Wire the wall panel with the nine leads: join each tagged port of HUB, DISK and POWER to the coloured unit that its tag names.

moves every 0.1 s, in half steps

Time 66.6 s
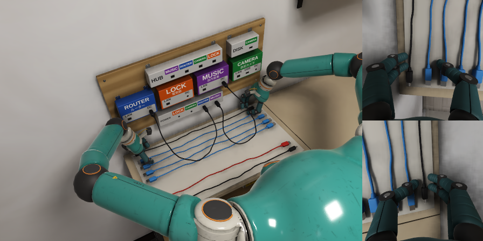C546 R551738492459591508461474588019t500483644i512519647m488519647e636660449 L447740440528593522537511408061t500539645i512461647m488461647e431659356

R512502474490498494500t500492502 L514504466t500511501
R513504471485500492500t500494502 L515504463496500497500
R513504471482500491500t500494501m500498500 L515506459495502498500
R514506471480500492500t500499500 L516506461495500498500
R513510473483500493500t500503499m500493500 L514504466t500504500
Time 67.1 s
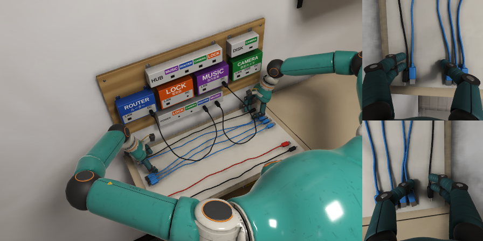C546 R554737485463593498459486590031t500475646i512520647m488526647e636658449 L451740430529594519537507408070t500545646i512459646m488458647e429657350

R513508478485500492500m500491499 L512500474497500499500t500503500
R511500481490502489500m500486498 L505488484496500504500m500501500
R508490485496506487500m500481497 L499476494494500510500t500501500
R505486488503510479500t500501500m500481496 L494474501490500521500t500497500
R502484495510514471500m500493498 L491482504487498531500t500496500e514466533
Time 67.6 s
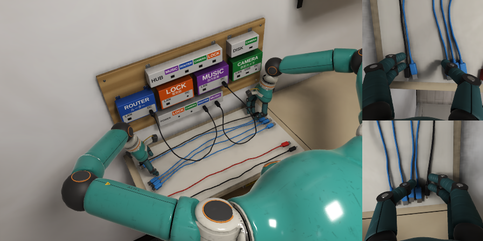C546 R556735482474596495462494592022t500478646i512520647m488516646e634655449 L451736427522597514537505407072t500547646i512459646m488458647e429653349

R498490496513514467500m500502500e455466509 L487488513486498534500t500496500e521470547
R498492501513514467500m500506501 L481490521486498534500
R495488512511516468500 L476488528487498531500
R494492519510514471500 L474492529487498529500
R492494515508508480500 L483494520493498517500
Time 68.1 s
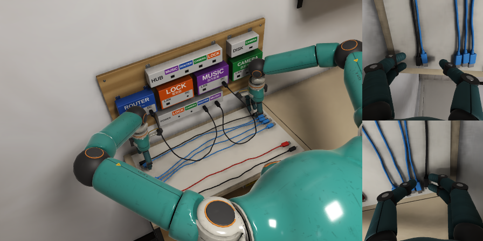C546 R556732484503600507473494596023t500479646i512520647m488519646e620649452 L445733432492600502537505407068t500543646i512458646m488458647e435648362

R496496506504504489500 L495498507
hold
hold
hold
hold
Lt500496500i500504500m500504500
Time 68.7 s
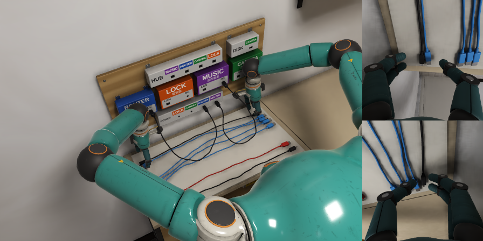C546 R556732484508599509475493596023t500479646i512520647m488519646e617649452 L444733433489599501538505407068t500543646i512458646m488458647e436648363

L501500502t500488500i500512500m500512500
L502502504t500488500i500512500m500512500
L500502504501500497500t500488500i500512500m500512500
L500502504t500488500i500512500m500512500
L500500504501498497500t500487500i500512500m500512500
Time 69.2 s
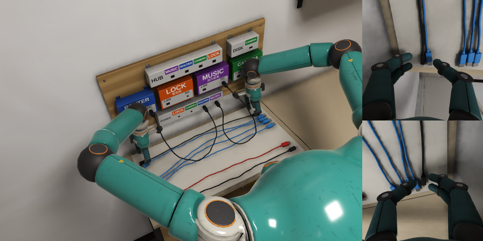C546 R556732484508599509474493596023t500479646i512520647m488519646e617649452 L444733434491600501538505408039t500528646i512473647m488472647e436648364

Lt500487500i500512500m500512500
L500502504502500499500t500497499i500502500m500502500
L500502504503500496500t500494498i500505499m500505499
L500500504t500499500i500501500m500501500
L500500504501498497500t500495499i500504499m500504499
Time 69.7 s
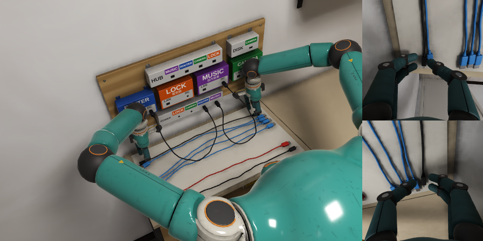C546 R556732484508599509474493596023t500479646i512520647m488519646e617649452 L445733435493600503539505408019t500518645i512482646m488482646e436649364

L500502504t500495499i500504499m500504499
L500502504502500499500t500500501i500500501m500501500
L500500504504500498500t500498500i500502500m500502500
L499500503503498496500t500502501i500501501m500501501
L499502503t500498499i500502499m500501500
